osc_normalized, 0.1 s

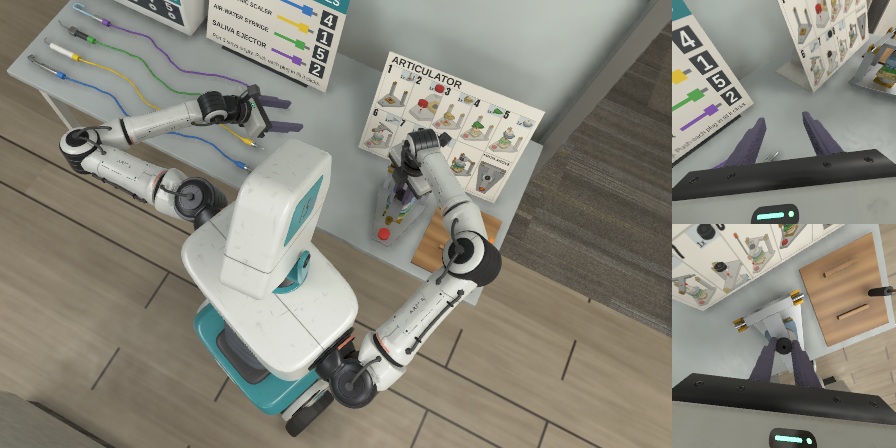R 475 17 140, 0 0 -100, -22 -98 0, 28. L 416 385 127, 73 -22 -64, -29 -96 0, 68. Base. Camera -90 -255 1426, 28 24 -93, 74 -67 5

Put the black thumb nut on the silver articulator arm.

[0.002, 0.006, 0.000, -0.011, 0.005, -0.300, 0.99, 0.000, 0.000, 0.000, 0.000, 0.000, 0.000, -0.07, 0.000, 0.000, 0.000]
